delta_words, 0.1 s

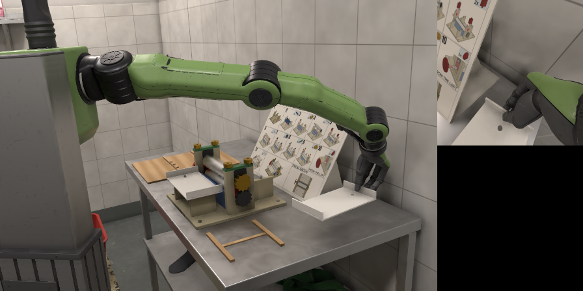R 364 443 1018, -30 95 10, 76 18 63, 0, tips 16 37 124, 21 52 126, 4 50 124, -12 48 121. Base. Camera 533, -2 28 96, 100 6 0

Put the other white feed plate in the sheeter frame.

R left 2 up 10 near 1 tipaway 0t503530486i498481491m501494497r501497499
